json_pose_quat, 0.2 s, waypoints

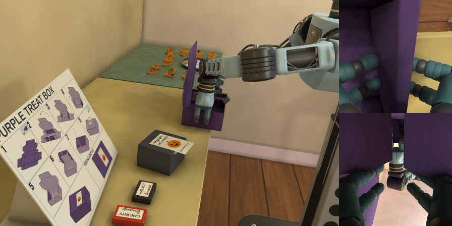R 458 -99 945, 2 100 -1, -100 2 1, 30, tips 18 -23 131, 19 23 131, -19 26 131, -19 -26 131. L 460 109 863, 0 10 -100, 2 100 10, 22, tips 19 12 110, 19 -26 110, -19 -27 112, -19 12 110. Base. Camera 408 1276 1406, 14 -91 -40, -98 -19 8
{"right": {"position": [0.458, -0.099, 0.945], "rotation": [0.501, -0.495, 0.509, 0.494], "gripper": 0.030, "thumb": [0.018, -0.023, 0.131], "index": [0.019, 0.023, 0.131], "middle": [-0.019, 0.026, 0.131], "ring": [-0.019, -0.026, 0.131]}, "left": {"position": [0.460, 0.109, 0.863], "rotation": [0.002, 0.008, 0.999, 0.048], "gripper": 0.022, "thumb": [0.019, 0.012, 0.110], "index": [0.019, -0.026, 0.110], "middle": [-0.019, -0.027, 0.112], "ring": [-0.019, 0.012, 0.110]}, "base": [0.000, 0.000, 0.000]}

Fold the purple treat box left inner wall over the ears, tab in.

{"right": {"position": [0.458, -0.099, 0.937], "rotation": [0.503, -0.491, 0.508, 0.498], "gripper": 0.036, "thumb": [0.019, -0.026, 0.131], "index": [0.019, 0.026, 0.131], "middle": [-0.019, 0.025, 0.130], "ring": [-0.019, -0.025, 0.131]}, "left": {"position": [0.460, 0.114, 0.857], "rotation": [0.001, 0.008, 0.999, 0.053], "gripper": 0.012, "thumb": [0.019, 0.007, 0.106], "index": [0.019, -0.017, 0.106], "middle": [-0.019, -0.017, 0.108], "ring": [-0.019, 0.006, 0.105]}}
